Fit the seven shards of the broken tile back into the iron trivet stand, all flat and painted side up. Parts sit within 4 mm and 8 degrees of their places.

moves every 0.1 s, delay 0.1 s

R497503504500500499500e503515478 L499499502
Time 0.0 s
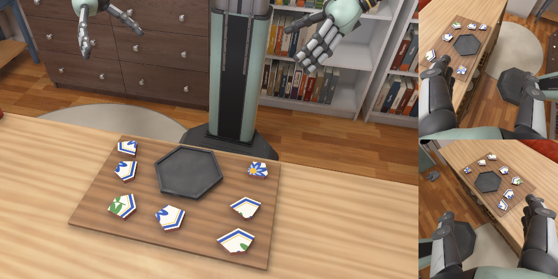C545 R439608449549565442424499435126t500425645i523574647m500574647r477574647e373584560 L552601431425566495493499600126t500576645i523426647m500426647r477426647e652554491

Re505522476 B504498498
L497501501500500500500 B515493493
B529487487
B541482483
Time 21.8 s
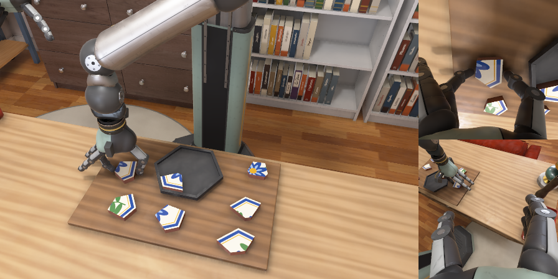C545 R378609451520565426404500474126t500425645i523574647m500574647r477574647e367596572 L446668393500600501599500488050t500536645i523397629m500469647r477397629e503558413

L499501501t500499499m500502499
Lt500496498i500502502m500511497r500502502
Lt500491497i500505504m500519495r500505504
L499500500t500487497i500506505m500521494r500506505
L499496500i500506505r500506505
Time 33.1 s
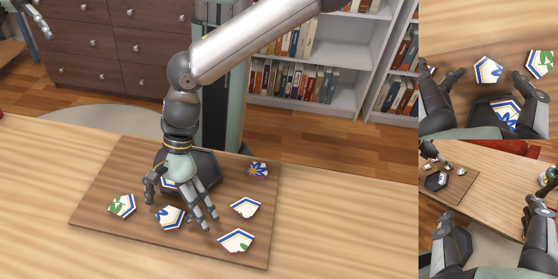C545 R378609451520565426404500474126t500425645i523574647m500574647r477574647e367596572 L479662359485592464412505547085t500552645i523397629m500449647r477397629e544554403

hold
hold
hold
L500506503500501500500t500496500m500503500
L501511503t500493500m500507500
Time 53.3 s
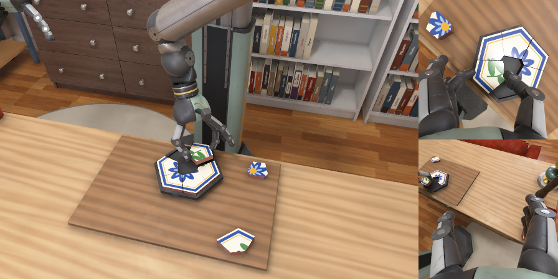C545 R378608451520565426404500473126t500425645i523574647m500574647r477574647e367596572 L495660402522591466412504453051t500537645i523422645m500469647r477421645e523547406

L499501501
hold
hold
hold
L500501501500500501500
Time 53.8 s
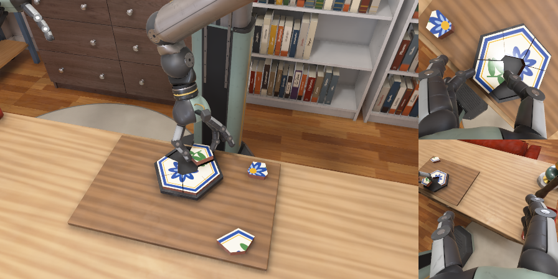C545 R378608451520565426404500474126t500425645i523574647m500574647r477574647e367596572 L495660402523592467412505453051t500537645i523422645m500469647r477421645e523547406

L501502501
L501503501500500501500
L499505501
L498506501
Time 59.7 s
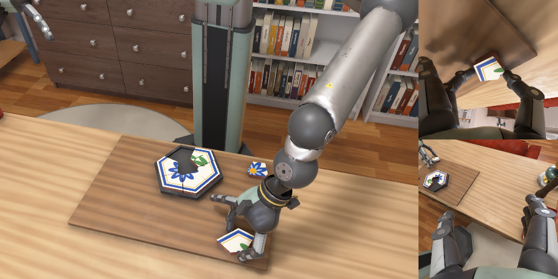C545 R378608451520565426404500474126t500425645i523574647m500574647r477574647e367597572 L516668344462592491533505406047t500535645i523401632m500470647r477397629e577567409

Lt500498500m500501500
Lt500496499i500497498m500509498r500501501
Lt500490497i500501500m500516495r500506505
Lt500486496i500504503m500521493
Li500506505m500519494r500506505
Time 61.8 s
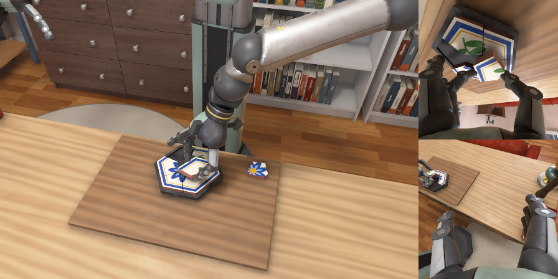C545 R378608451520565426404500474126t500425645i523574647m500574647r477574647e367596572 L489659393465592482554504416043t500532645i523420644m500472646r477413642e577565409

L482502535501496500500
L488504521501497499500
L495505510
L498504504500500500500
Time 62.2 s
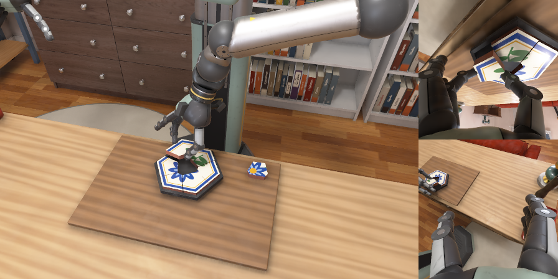C545 R378609451520565426404500474126t500425645i523574647m500574647r477574647e367596572 L482660406467592481558504419043t500532645i523421644m500472646r477413642e569568406

L499502501
hold
hold
hold
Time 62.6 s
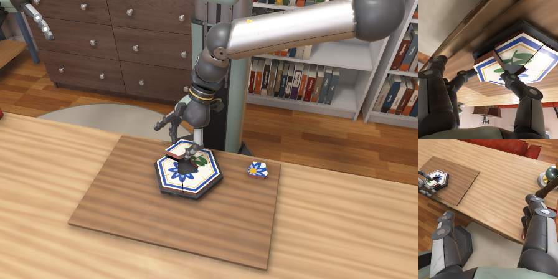C545 R378608451520565426404500473126t500425645i523574647m500574647r477574647e367596572 L482661406466592481558504419043t500532645i523421644m500472646r477413642e569568407

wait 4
L498501501
L497501500
hold
L498502501501499499500
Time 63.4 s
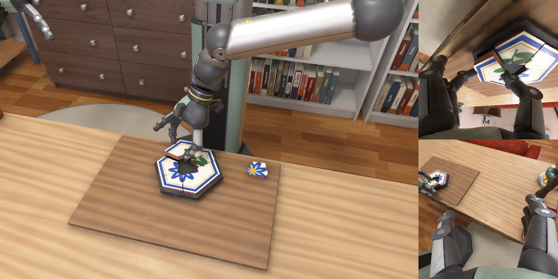C545 R378609451520565426404500474126t500425645i523574647m500574647r477574647e367596572 L482661405466592481558504419043t500532645i523421644m500472646r477413642e569568406

L498504502
L498506502500500500500
L500506500
L501505499
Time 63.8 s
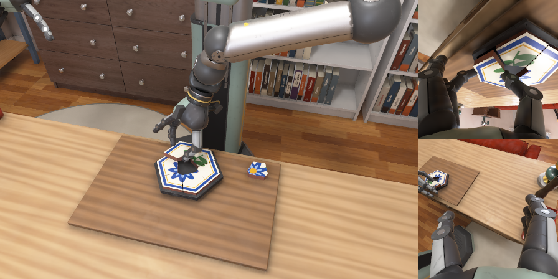C545 R378609451520565426404500474126t500425645i523574647m500574647r477574647e367596572 L481663405467592481559504419043t500532645i523421644m500472646r477413642e568569406

L500505499501500500500
L499506500502500501500
L498504501502500503500
L498502502502500503500
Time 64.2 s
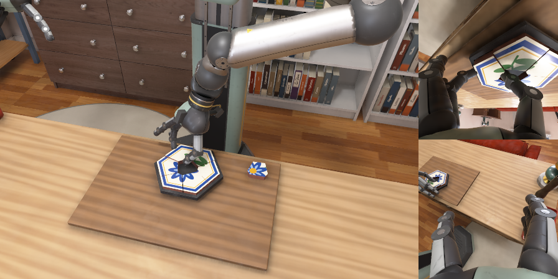C545 R378608451520565426404500473126t500425645i523574647m500574647r477574647e367596572 L482665405466592483558507419043t500532645i523421644m500472646r477413642e570570407

L498501502502500502500
hold
hold
hold
hold
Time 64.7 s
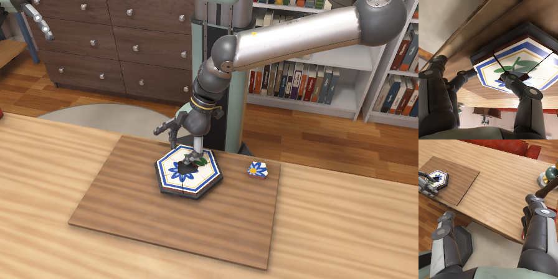C545 R378608451520565426404500474126t500425645i523574647m500574647r477574647e367596572 L482665405463592484558510419043t500532645i523421644m500472646r477413642e572571408

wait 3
L499501502t500493499m500510498
L499501503t500499500m500501500
L499501503499500501500t500501500m500499500
hold
Lt500501500m500499500
L499499502501500499500m500499500
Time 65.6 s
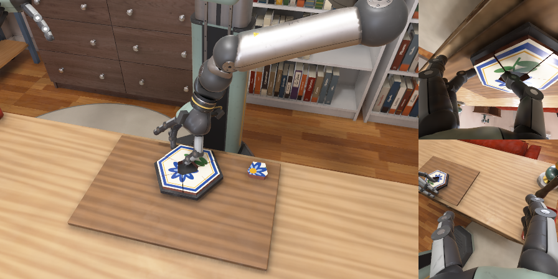C545 R378608451520565426404500474126t500425645i523574647m500574647r477574647e367596572 L482665405462591483558509419046t500534645i523421644m500471646r477413642e573572408

L499495501t500505500i500498499m500495500r500499499
L498490500t500509500i500488494m500491500r500492494
L498487501t500508500i500486492m500491500r500491494
L499487501500500499500t500504500i500486492r500489492
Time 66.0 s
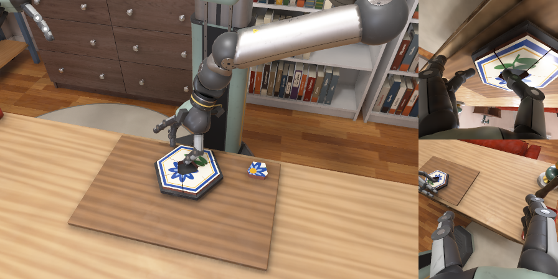C545 R378609451520565426404500474126t500425645i523574647m500574647r477574647e367596572 L482662405463591484558510419057t500540645i523414641m500465646r477410639e573570408

L499492501i500487491r500491493
Lt500499500i500490492
hold
L499500501i500496497r500497497
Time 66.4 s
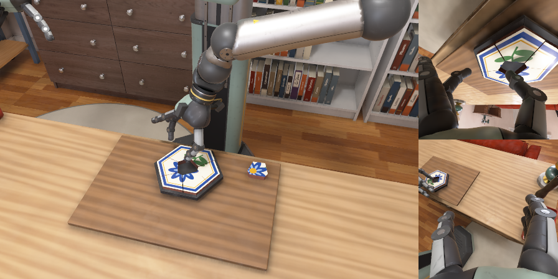C545 R378609451520565426404500474126t500425645i523574647m500574647r477574647e367596572 L482659405463592484558509419063t500542645i523401632m500461646r477400631e572568407

Li500496496
Li500497497r500498498
Lt500502501m500498501r500497497
Lt500510502m500490502
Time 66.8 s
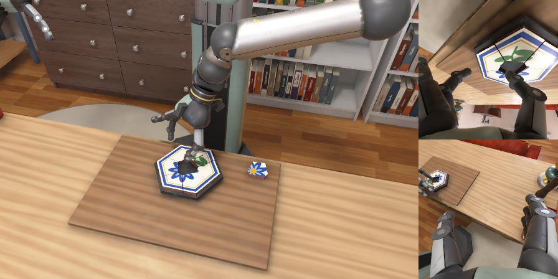C545 R378608451520565426404500474126t500425645i523574647m500574647r477574647e367596572 L482659405463592484558509419063t500541645i523397629m500461646r477400632e573568408

Lt500522502m500478502
Lt500529500m500471500
Lm500476498
Lt500513498
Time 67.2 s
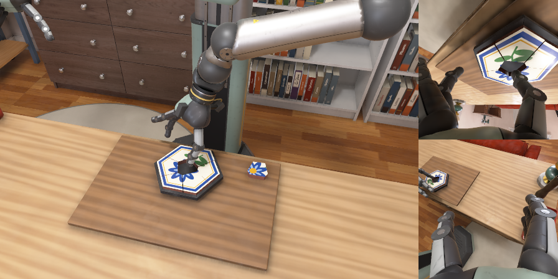C545 R378608451520565426404500474126t500425645i523574647m500574647r477574647e367596572 L482659405463592484558509419102t500560648i523397629m500440649r477400631e573568408

Lt500509498
Lt500505498
Lt500503499
L499500501500501500500t500497500m500503500r500497498
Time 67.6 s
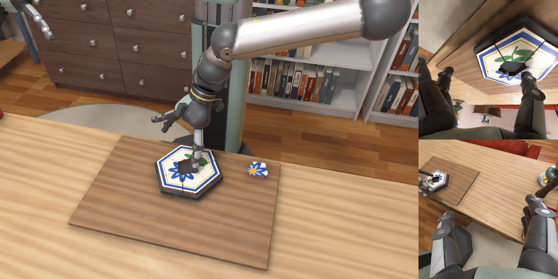C545 R378608451520565426404500474126t500425645i523574647m500574647r477574647e367596572 L482659405463592484558509419126t500575646i523397629m500427647r477400631e573568408

L501499501501503499500t500494500m500506500
L507499499501510498500t500491500m500509500
L514499497501519496500t500490499m500510499e530490510
L520500495501526495500t500491499m500510499e531488511
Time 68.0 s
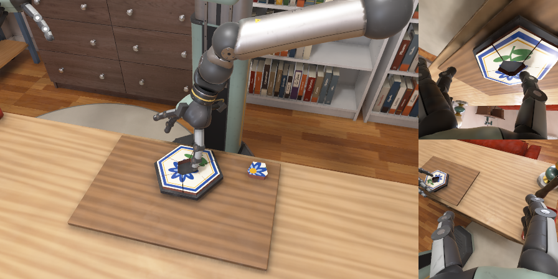C545 R378609451520565426404500474126t500425645i523574647m500574647r477574647e367596572 L483659405463592488552509415118t500569646i523397629m500433647r477398630e574567408

L523500494501531494500t500492499m500510499e527488510
L526501494500533493500t500494500m500510500e521489508
L526501494499534493500t500494500m500511500e517490507
L524500494499534493500t500493500m500512498e511490505
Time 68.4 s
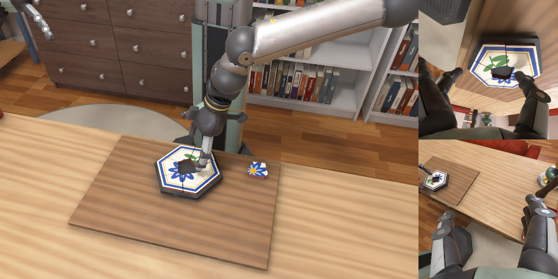C545 R378609451520565426404500474126t500425645i523574647m500574647r477574647e367596572 L495659402471595505506507400093t500558645i523397629m500448646r477397629e579561409

L524500494498534493500t500492500m500512494e508489503
L525500494497534494500t500492500m500510492e507489504
L525500494496533494500t500491499m500505493
L526501495495533495500t500491496m500504493
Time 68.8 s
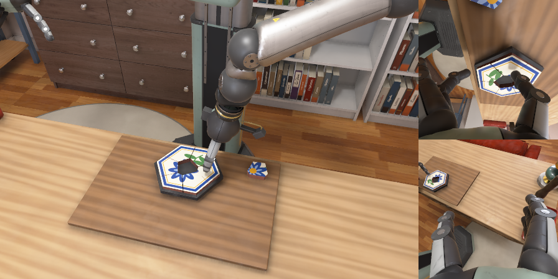C545 R378608451520565426404500473126t500425645i523574647m500574647r477574647e367596572 L507658399484598514457506410070t500551645i523397629m500463640r477397629e577555409

L526501496495534495500t500491492
L525500495494534496500t500491490
L525500495494534496500t500495493
L526501496493533497500t500496494
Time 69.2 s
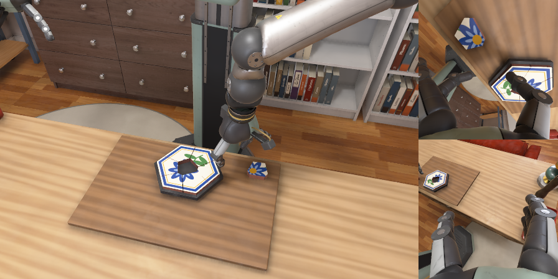C545 R378609451520565426404500474126t500425645i523574647m500574647r477574647e367596572 L519658397497599511419504441056t500539637i523397629m500466634r477397629e578552409

L525501496493533498500e526493512
L522505496494529499500t500500503i500501501m500505499r500501501e527497513
L515511497496522499500t500503503i500500501m500500499r500499500e525507511
L509514499497514500500t500500501m500501500e522514510
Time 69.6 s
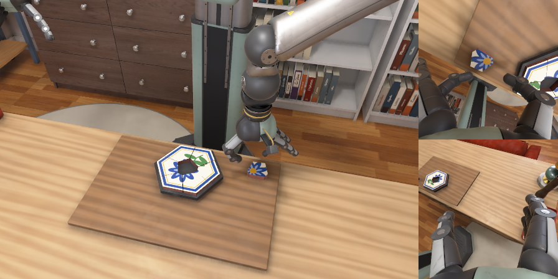C545 R378608451520565426404500474126t500425645i523574647m500574647r477574647e367596572 L528659395502600503402502479052t500536633i523397629m500466634r477398629e583550411

L503511500499506500500t500499497m500498500e518513508
L500507501e514512507
L499503501i500499499
hold
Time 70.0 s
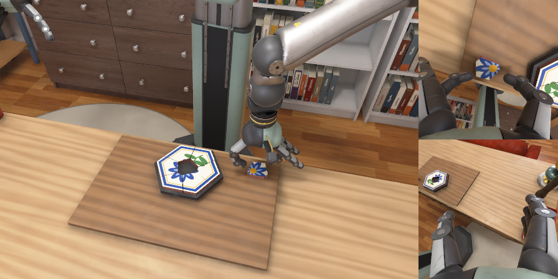C545 R378609451520565426404500474126t500425645i523574647m500574647r477574647e367596572 L531664394502600501400503492052t500536633i523399630m500466634r477398630e585555412

hold
hold
hold
L499506502
L500511503
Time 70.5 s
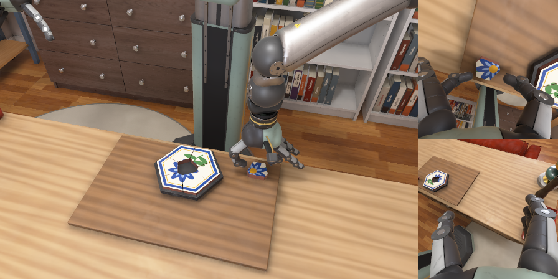C545 R378608451520565426404500474126t500425645i523574647m500574647r477574647e367596572 L531664394502600501400502491052t500536632i523399630m500466634r477398630e585555412

L500514503
L499513502
L498509501
L498505501
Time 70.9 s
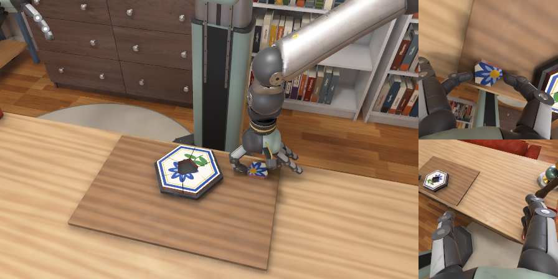C545 R378608451520565426404500474126t500425645i523574647m500574647r477574647e367596572 L532670394503600501400503492052t500536632i523399630m500466634r477398630e584558412

hold
L499501502
hold
hold
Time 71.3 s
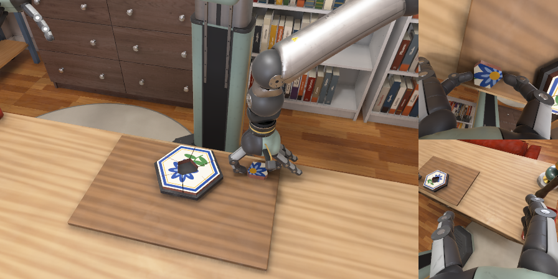C545 R378608451520565426404500474126t500425645i523574647m500574647r477574647e367596572 L532671394502600501400502492052t500536632i523399630m500466633r477398630e584558412

Lt500498498m500502498r500499499
Lt500495496m500505497
Lt500492497m500508498
Lt500491498m500504499r500499499
Lt500502502i500499499m500499500
Lt500503502i500501501m500502499r500501501
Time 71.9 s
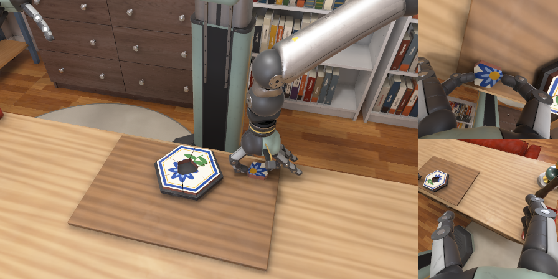C545 R378608451520565426404500474126t500425645i523574647m500574647r477574647e367596572 L532670394502600500400502492043t500530629i523399630m500469632r477399631e584558412

Li500503502r500503502
Lt500498498i500503503m500506498r500503503
L498500501t500496497i500503502r500503502
Li500505504m500504499r500505504
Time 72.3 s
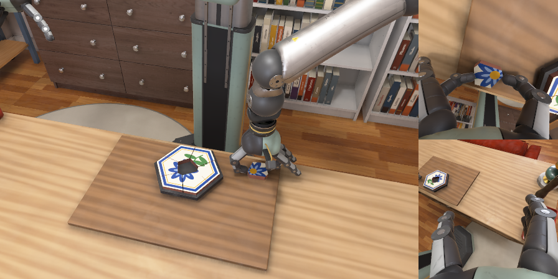C545 R378608451520565426404500474126t500425645i523574647m500574647r477574647e367596572 L532671394502600501400502492045t500533631i523402633m500471631r477402633e584558412

hold
L499499501t500498499i500504503r500504503
Lr500502501
L499496502
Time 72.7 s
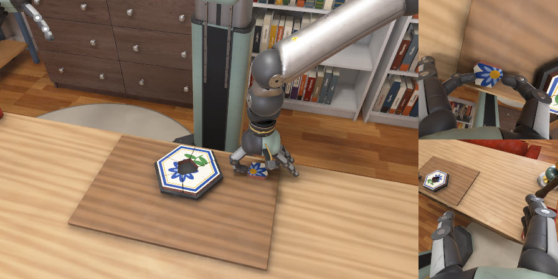C545 R378609451520565426404500474126t500425645i523574647m500574647r477574647e367596572 L532670394503600501400503492043t500532629i523406636m500471631r477406636e584558412

L499491502i500501501r500502501
L498484501
L496479502500499500500t500497499m500504499
L488482501500496500500i500499499
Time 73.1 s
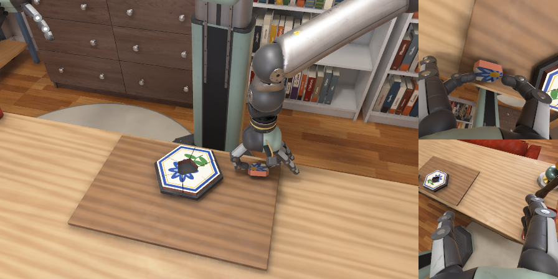C545 R378608451520565426404500473126t500425645i523574647m500574647r477574647e367596572 L531665394502600500400502491043t500532629i523407637m500471631r477409638e586555413

L477488501500492499500i500498498
L460495500500486499500
L447499500500481499500i500501500e468503487
L441500500500479500500i500503502e461504488
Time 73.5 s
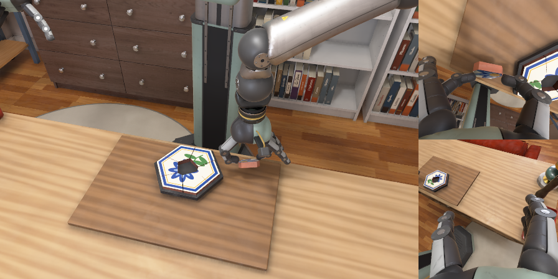C545 R378608451520565426404500474126t500425645i523574647m500574647r477574647e367596572 L522661394503600500402503479043t500532629i523406636m500471631r477409638e578554409

L440500499500479500500e463504490
L443500500500480500500
L449502501500481500500
L462501500500486500500
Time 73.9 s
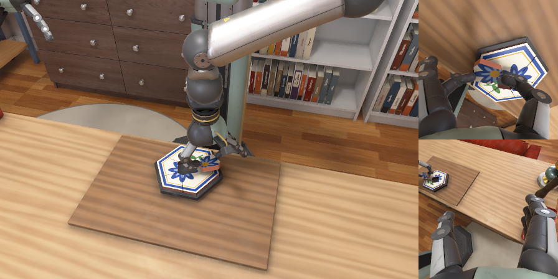C545 R378609451520565426404500474126t500425645i523574647m500574647r477574647e367596572 L497661393503600502413503450043t500531629i523409638m500471631r477409638e554556403

L476502500500492500500
L489503500
L497503501499499500500
hold
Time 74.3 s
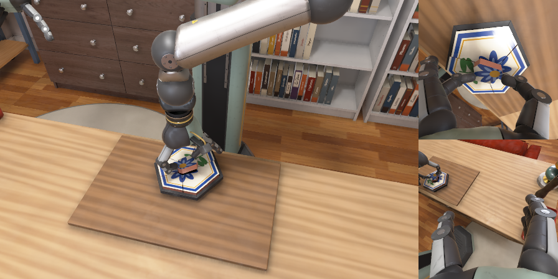C545 R378609451520565426404500474126t500425645i523574647m500574647r477574647e367596572 L486661392503600502421504438043t500531629i523409638m500471631r477409638e543558403

hold
hold
hold
hold
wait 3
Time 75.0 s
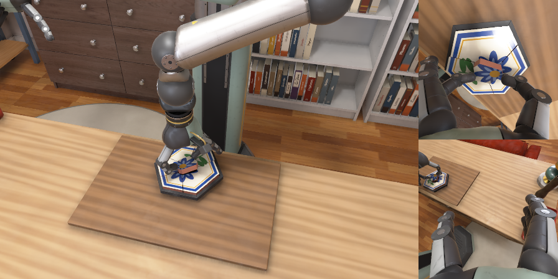C545 R378608451520565426404500474126t500425645i523574647m500574647r477574647e367596572 L486662392503600501422503438043t500531629i523409638m500471631r477409638e543558403

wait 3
L499498501
L499495501
L500492501
L501492501e518490500
L508495501500503500500e521486501
